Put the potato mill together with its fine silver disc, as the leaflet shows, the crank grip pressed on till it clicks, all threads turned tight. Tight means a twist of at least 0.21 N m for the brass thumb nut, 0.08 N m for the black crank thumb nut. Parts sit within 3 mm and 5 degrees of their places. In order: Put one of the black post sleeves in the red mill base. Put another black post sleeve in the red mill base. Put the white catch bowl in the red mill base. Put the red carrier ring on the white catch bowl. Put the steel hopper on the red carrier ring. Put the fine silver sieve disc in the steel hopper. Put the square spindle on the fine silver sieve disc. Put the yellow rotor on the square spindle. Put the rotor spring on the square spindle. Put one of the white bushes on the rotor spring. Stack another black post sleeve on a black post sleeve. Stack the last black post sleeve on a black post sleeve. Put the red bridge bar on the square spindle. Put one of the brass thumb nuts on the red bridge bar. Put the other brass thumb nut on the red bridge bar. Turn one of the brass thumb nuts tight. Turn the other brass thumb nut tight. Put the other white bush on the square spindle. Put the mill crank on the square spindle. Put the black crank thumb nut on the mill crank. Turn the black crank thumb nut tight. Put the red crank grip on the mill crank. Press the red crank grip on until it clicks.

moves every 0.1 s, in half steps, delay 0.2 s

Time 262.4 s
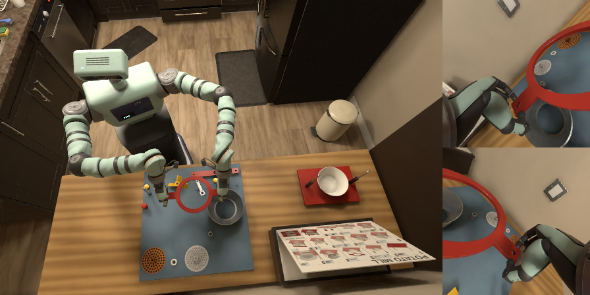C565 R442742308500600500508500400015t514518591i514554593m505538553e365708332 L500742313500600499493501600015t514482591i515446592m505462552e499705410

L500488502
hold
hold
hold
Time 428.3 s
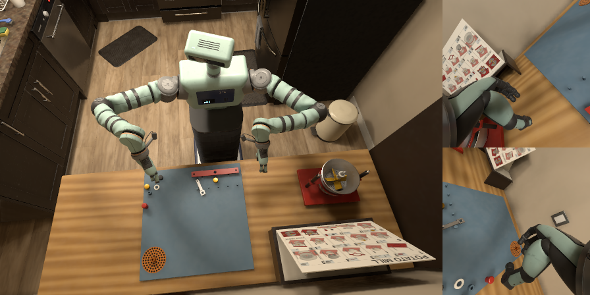C565 R428729326486599496551503414028t513512590i513567592m505536562e370708395 L534760349500600500479500598042t513488605i518433606m504433605e603725396

L396526511500510502500e420522438
L398526513500510502500e415518446
L400524513500510502500e413516454
L404530514500508502500e415524462
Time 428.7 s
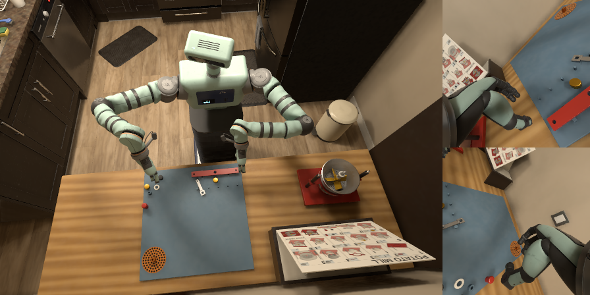C565 R428729326486599496551503414028t513512590i513567592m505536562e370709395 L511767351501600500485500599042t513488605i518433606m504433605e585727382

L416542512500508500500e423536472
L446560509e450554487
L476572503498502502500
L494568502
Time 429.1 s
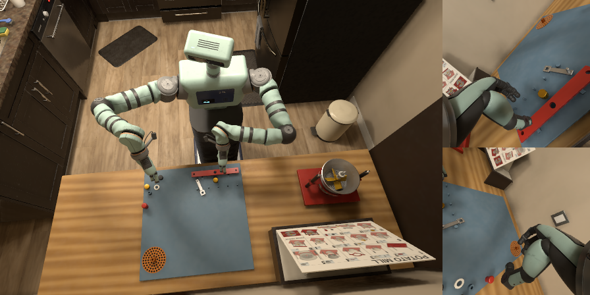C565 R427730326487599496551503414028t513512590i513567592m505536562e370708395 L496776353501600501490500599042t513488605i518433606m504433605e568734375

L502552504
L504526504
hold
L502498502
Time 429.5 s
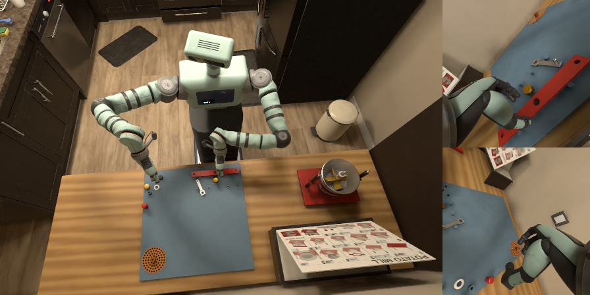C565 R428729326486599496551503414028t513512590i513567592m505536562e370709395 L495788353500600500490500599042t513488605i518433606m504433605e567743376

hold
L502500502
L502510502
L502522504
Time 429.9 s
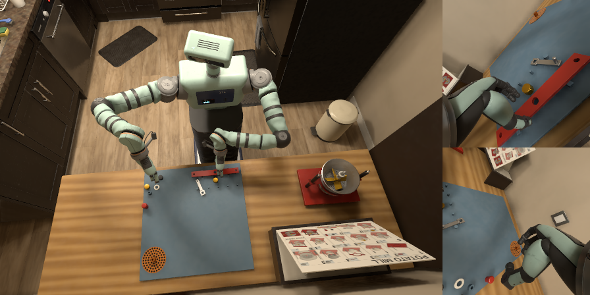C565 R427730326487599496551503414028t513512590i513567592m505536562e370709395 L495789353500600500490500599042t513488605i518433606m504433605e568744377

L502526504
L502524502
L502514502
hold
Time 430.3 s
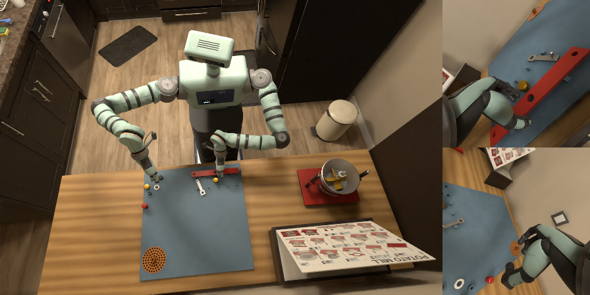C565 R427730326487599496551503414028t513512590i513567592m505536562e370709395 L495795353500600500490500599042t513488605i518433606m504433605e568748378

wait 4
L504496502
hold
hold
L502498502
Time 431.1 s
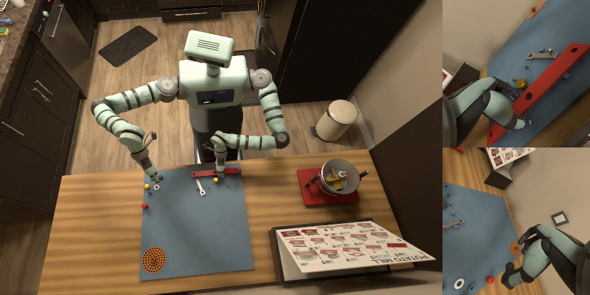C565 R427729326486599496551503414028t513512590i513567592m505536562e370709395 L495795353500600500490500599042t513488605i518433606m504433605e568748378

hold
Lt500496500i500503500m500503500
Lt500493500i500506500m500505500
hold
Lt500495500i500507500m500505500
Lt500496500i500507500m500505500
Lt500496500i500507499m500505500
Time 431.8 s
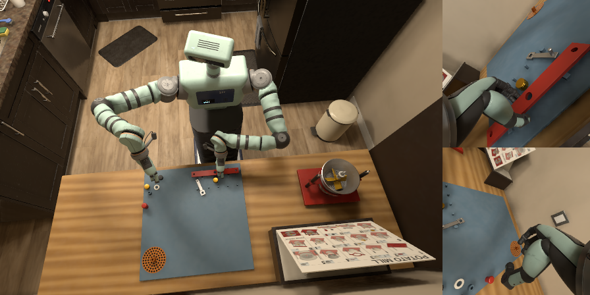C565 R427730326487599496551503414028t513512590i513567592m505536562e370709395 L495795353500600500490500599032t513482605i518438606m504438605e568748378

Lt500501500i500501499m500505500
Lt500495499i500505499m500501500
Lt501487497i500509498m500502499
Lt501480494i500513497m500503498
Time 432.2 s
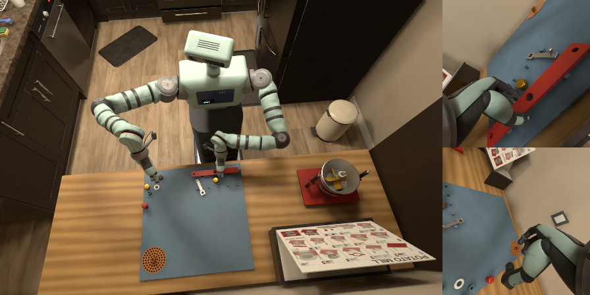C565 R427730326487599496551503414028t513512590i513567592m505536562e370709395 L495795353500600500490500599027t513482605i518442605m504442606e568748378

L502494502t502479494i499514496m500505498
L502476502m500506498
L508458502i499515496
L540450497
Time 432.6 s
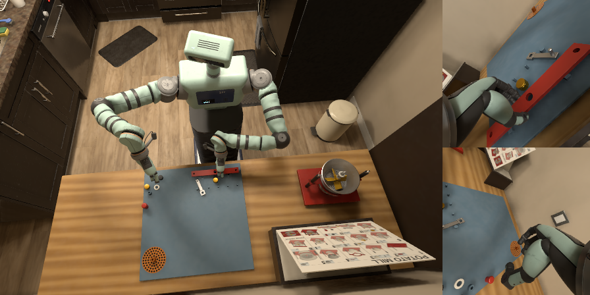C565 R427730326487599496551503414028t513512590i513567592m505536562e370709395 L496792353500600500490500599025t513480604i517443606m504442605e568747378

L572448494
L590450492
L596454492
L596454492502502500500e587482550
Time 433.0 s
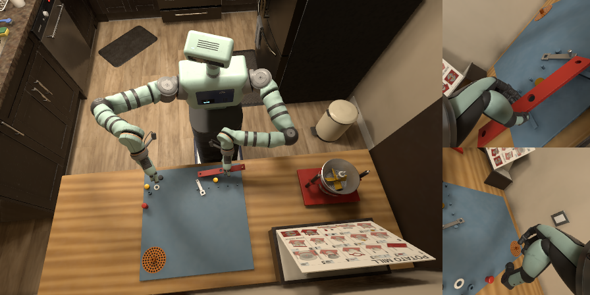C565 R427730326487599496551503414028t513512590i513567592m505536562e370709395 L509783351500600500490500600025t513480604i518443606m504442605e581740381

L594454490e583482556
L594454490500500500500
L594454492
L594454492
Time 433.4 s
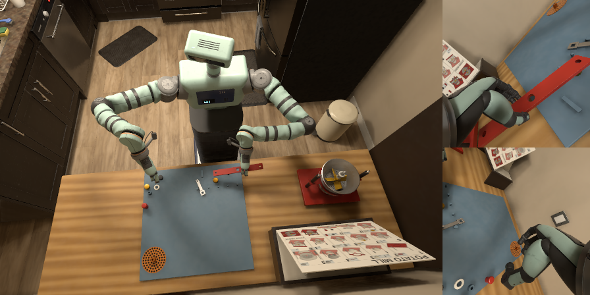C565 R428729326487599496551503414028t513512590i513567592m505536562e370708395 L530773349500600500491500600025t513480604i518443606m504442605e600734393

L594454490
L594454490
L594454490
L594454490
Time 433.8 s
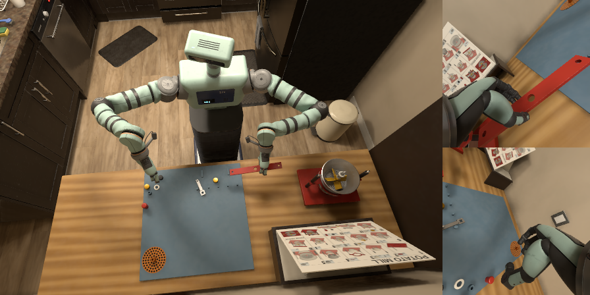C565 R428729326487599496551503414028t513512590i513567592m505536562e370708395 L553762346500600500491500600025t513480604i518443606m504442605e613727409

L594454492
L594454492
L594454490
L592456490
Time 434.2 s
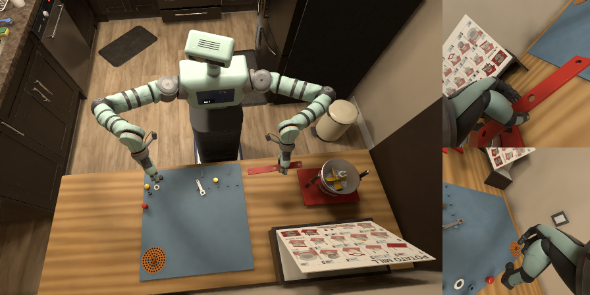C565 R428729326486599496551503414028t513512590i513567592m505536562e370708395 L572754344500600500491500600025t513480604i518443606m504442605e619720423

L592454492
L594454492
L594454490
L592454490
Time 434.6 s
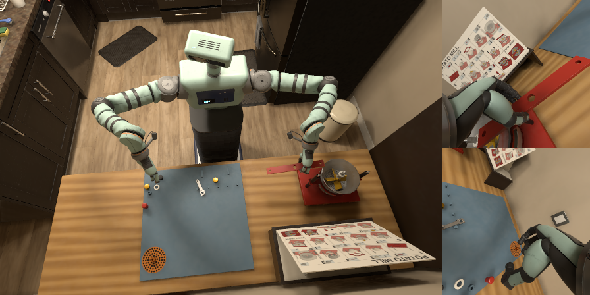C565 R428729326486599496551503414028t513512590i513567592m505536562e370708395 L593745342500600500491499600025t513480604i518443606m504442605e621715432

L592454492498502498500
L592454492
L592454492
L592454490
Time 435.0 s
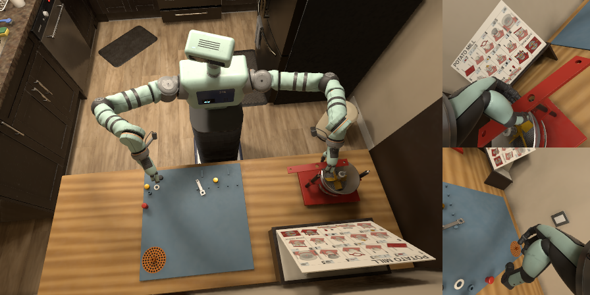C565 R428729326486599496551503414028t513512590i513567592m505536562e370708395 L614735339500600500492500600025t513480604i518443606m504442605e621714433

L590456490
L590466490
L582484492
L550526495
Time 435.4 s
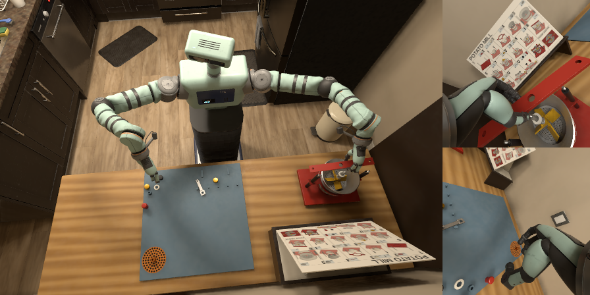C565 R428729326486599496551503414028t513512590i513567592m505536562e370708395 L637727337499600500492500600025t513480604i518443606m504442605e619714425

L518560500
L504562502
L498546504
L496524504
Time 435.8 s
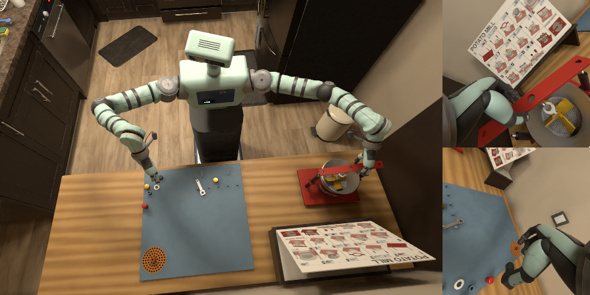C565 R428729326486599496551503414028t513512590i513567592m505536562e370708395 L642737336500600500492500600025t513480604i518443606m504442605e619718424

hold
hold
hold
hold
hold
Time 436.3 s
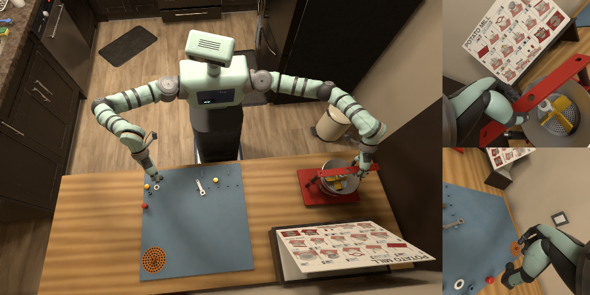C565 R428729326486599496551503414028t513512590i513567592m505536562e370708395 L642741336500600500492500600025t513480604i518443606m504442605e620719426

L496494504
hold
L496496502
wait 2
L498498504500498504500
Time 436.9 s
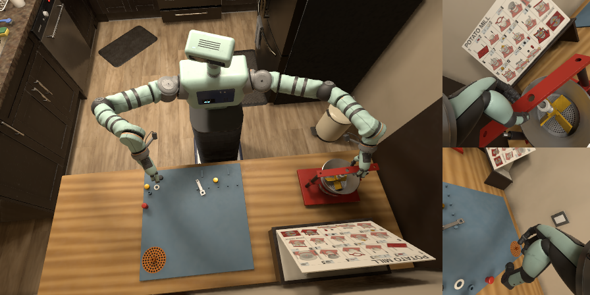C565 R428729326486599496551503414028t513512590i513567592m505536562e370708395 L642741336500600500492500600025t513480604i518443606m504442605e620719426

L498500506500494508500
L498502508500492510500
L498502506498492510500
L498500504
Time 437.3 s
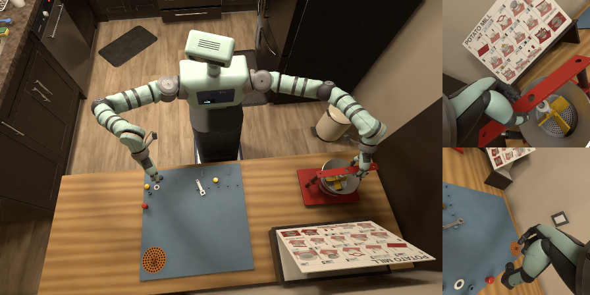C565 R428729326486599496551503414028t513512590i513567592m505536562e370708395 L641742337495600500488500599025t513480604i518443606m504442605e620720427

hold
hold
hold
L500498504500502508500
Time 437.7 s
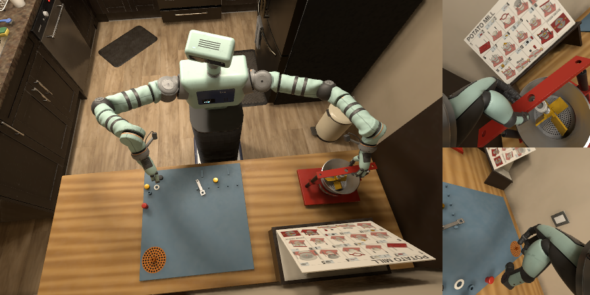C565 R428729326486599496551503414028t513512590i513567592m505536562e370708395 L641742337493600499486500599025t513480604i518443606m504442605e620720427

L500498504498506516500
L500498502496508518500
L502498502496506516500
L500498502498504510500
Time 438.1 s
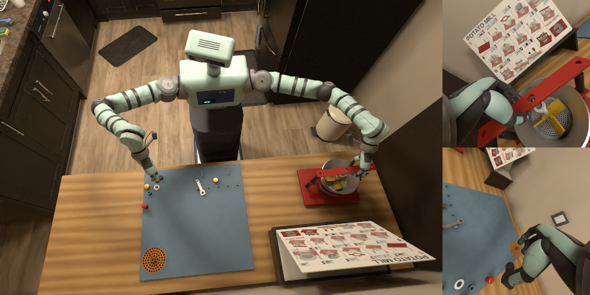C565 R428729326486599496551503414028t513512590i513567592m505536562e370708395 L641743337484599498490501599025t513480604i518443606m504442605e620721425

hold
hold
L498502506
L498508506498500502500
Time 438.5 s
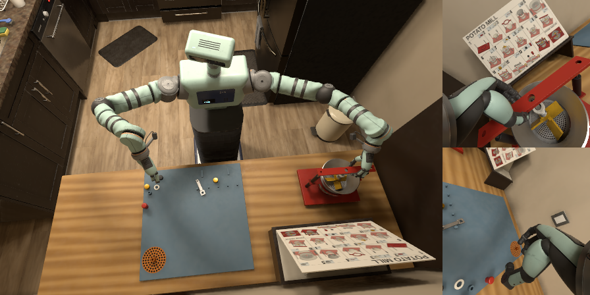C565 R428729326486599496551503414028t513512590i513567592m505536562e370708395 L641743337479598497492501600025t513480604i518443606m504442605e620722424

L498508506
L500504504
L498504502
L496504502
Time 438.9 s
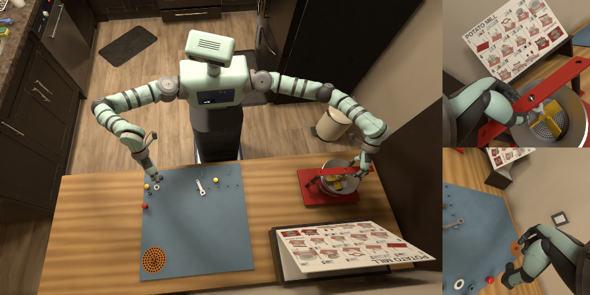C565 R428729326486599496551503414028t513512590i513567592m505536562e370708395 L642746337478598496492502600025t513480604i518443606m504442605e620723426

hold
hold
hold
hold
L500498500502500498500
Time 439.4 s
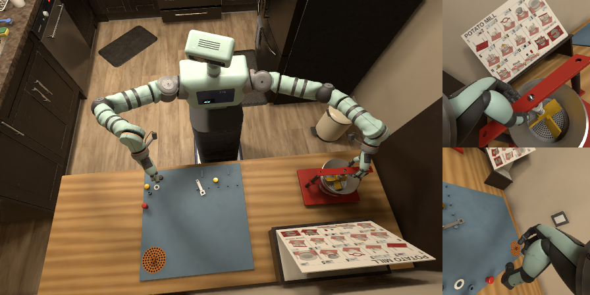C565 R428729326486599496551503414028t513512590i513567592m505536562e370708395 L641746337478598496492502600025t513480604i518443606m504442605e620723426

L500498496502500496500
L500500494500500496500
L500502496500500496500
L500504498m500504499
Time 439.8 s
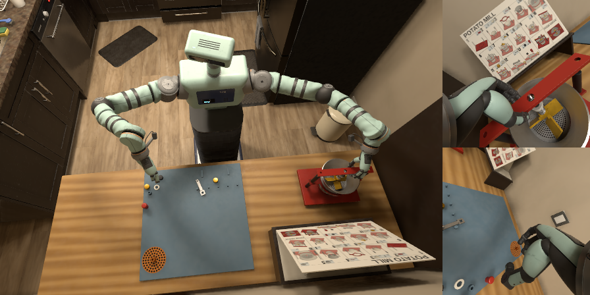C565 R428729326486599496551503414028t513512590i513567592m505536562e370708395 L642747336481598497492501600025t513480604i518443606m504442605e620723424

L500508500
L500508502
hold
hold
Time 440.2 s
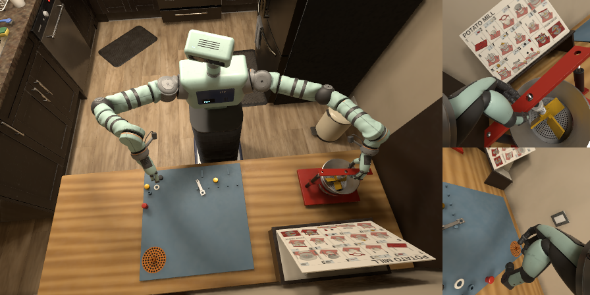C565 R428729326486599496551503414028t513512590i513567592m505536562e370708395 L642747336481598497492502600025t513480604i518443606m504442605e620724424

L498496502
L498490502
L498484502
L498480504
L498484504
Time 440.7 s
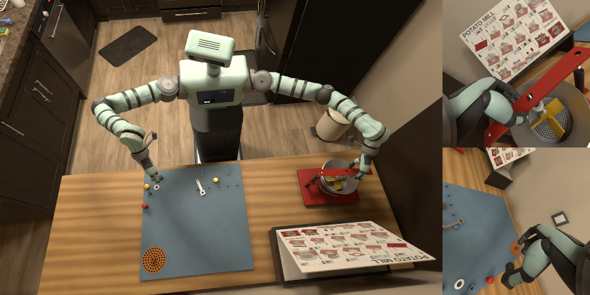C565 R428729326486599496551503414028t513512590i513567592m505536562e370708395 L642746336481598497492501600025t512480604i518443606m504442605e620723423

hold
hold
hold
L498492506500496496500
